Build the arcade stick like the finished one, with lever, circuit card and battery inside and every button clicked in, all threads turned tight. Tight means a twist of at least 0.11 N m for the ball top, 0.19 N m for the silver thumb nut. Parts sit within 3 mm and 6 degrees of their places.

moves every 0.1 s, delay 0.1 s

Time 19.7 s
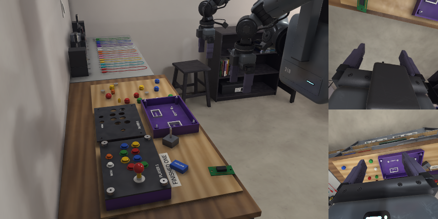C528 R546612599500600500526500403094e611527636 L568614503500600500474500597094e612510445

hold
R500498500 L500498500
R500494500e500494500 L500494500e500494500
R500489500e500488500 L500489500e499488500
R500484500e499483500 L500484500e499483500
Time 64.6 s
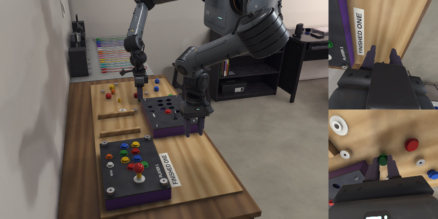C528 R465671606500600500491500600023e470554664 L525652480500600500597500526040e557545425

R528460472e491484487
R537472463501500500500e486493471
R541486458e484503459
R544495456
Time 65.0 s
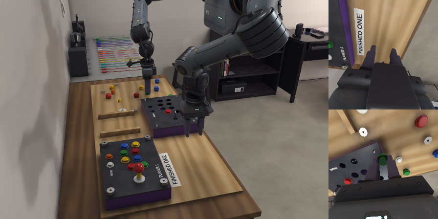C528 R480658591500600500492500600023e465551653 L525652480500600500597500526040e557545425

R544498456
R545499455
R544499455
R543501457
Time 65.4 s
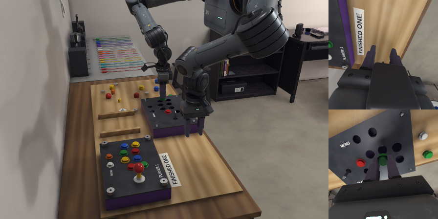C528 R499657571500600500492500600023e462559627 L525652480500600500597500526040e557545425

R539504461e508509439
R527511473e507501454
R513517487e506504476
R504512496e503505493
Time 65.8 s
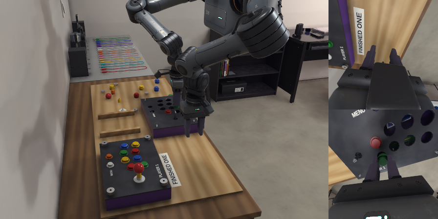C528 R512663559500600501492499600023e466562607 L525652480500600500597500526040e557545425

R501504499
hold
hold
R499502501
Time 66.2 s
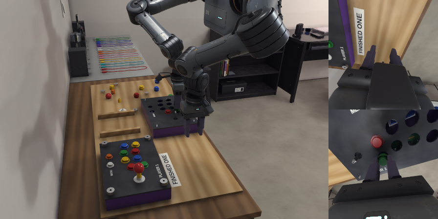C528 R512663559500600500492500600023e466562607 L525652480500600500597500526040e557545425

R499505500
R499509500
R500513500
R500515500
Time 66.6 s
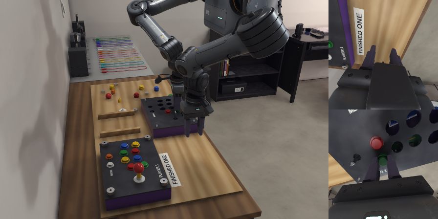C528 R512667559500600501492499600023e467565607 L525652480500600500597500526040e557545425

R500515500
R500511500
R500511500
hold
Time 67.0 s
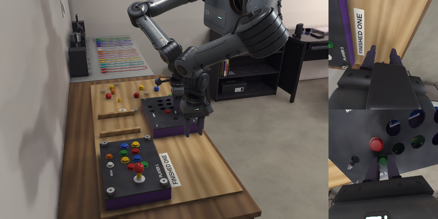C528 R512668559500600500491500600023e467566607 L525652481500600500597500526040e557545425

hold
R500505500
R500501500500500500510
R500500500500500500509
hold
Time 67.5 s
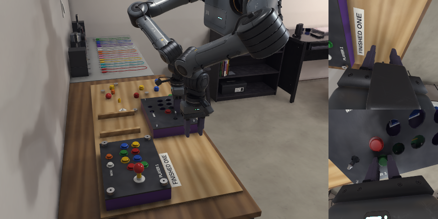C528 R512668559500600500491500600024e467566607 L525652480500600500597500526040e557546425

hold
R500497500
R499484503
R497473509
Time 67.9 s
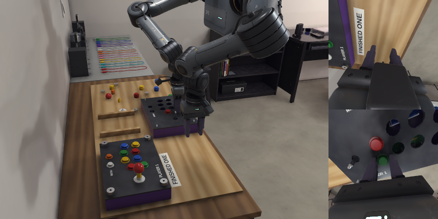C528 R512665559500600500491500600032e466564608 L525652480500600500597500526040e557545425

R491480528
R485494549e489486550
R482502560e492488564
R481506561500500500504e499491570
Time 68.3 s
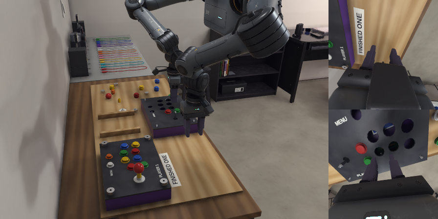C528 R506660578500600500491500600032e462558627 L525652481500600500597500526040e557545425

R481508562e506490575
R481507562e514487576
R482507562e522486576
R481508561
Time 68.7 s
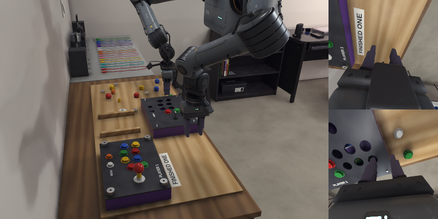C528 R497664605500600500491500600036e468552660 L525652481500600500597500526040e557545425

R481508561e545494578
R482508561e558501576
R482508562500500500500e563502563
R481507561e555494547
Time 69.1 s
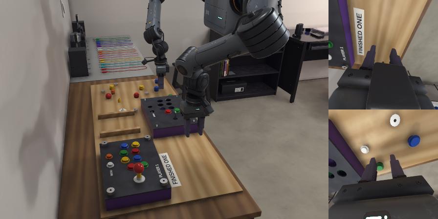C528 R489667632500600500492500600036e492551691 L525652481500600500597500526040e557545425

R484506551
R489504535
R494502517
hold
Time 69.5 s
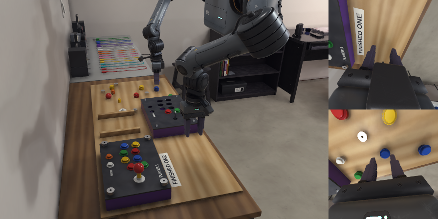C528 R484669648500600500491500600036e503548700 L525652481500600500597500526040e557545425

R500500500
hold
R500502500
R500510500
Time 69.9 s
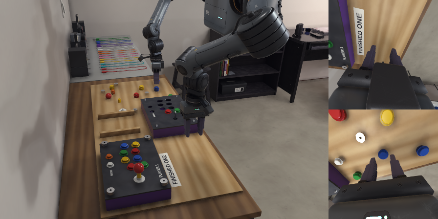C528 R484669648500600500491500600036e503548700 L525652481500600500597500526040e557545425

R501518500
R501520500
R500516500500500500481
R500509499
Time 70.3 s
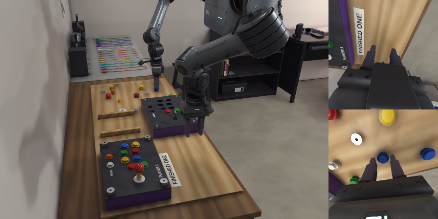C528 R484677648500600500491500600036e500552697 L525652480500600500597500526040e557545425

R500503500
hold
hold
hold
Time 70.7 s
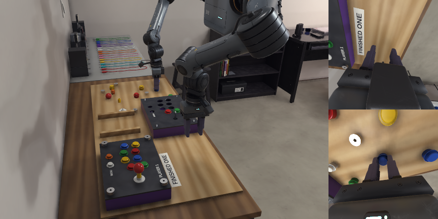C528 R484678648500600500491500600024e499552697 L525652480500600500597500526040e557545425

R500497498500500500493
R503487489
R506477476
R511476459e481500487
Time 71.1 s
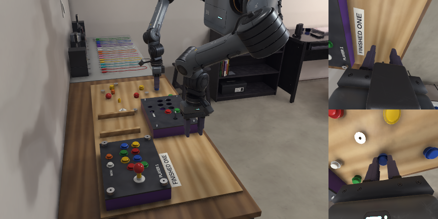C528 R485672643500600500491500600023e499551697 L525652481500600500597500526040e557545425

R514479446
R515481440
R516482439
R516485438e455514443
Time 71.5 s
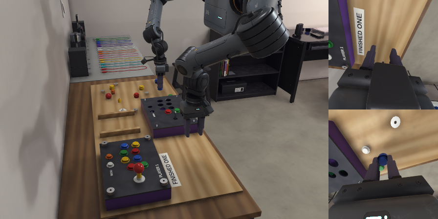C528 R492663618500600500491500600023e483556682 L525652481500600500597500526040e557545425

R516488438e457513433
R516492438
R517497437
R517500436e482515423
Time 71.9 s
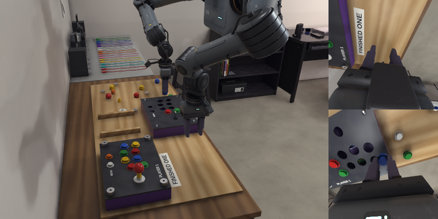C528 R499660590500600500491500600023e467563650 L525652481500600500597500526040e557545425

R517501439e487503422
R513506453e494500438
R508511469
R504508486
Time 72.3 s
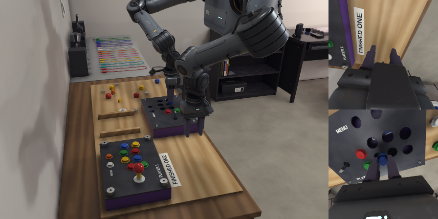C528 R505662569500600501491499600023e465565624 L525652480500600500597500526040e557545425

R501502496
R500500500
hold
hold
R500502500
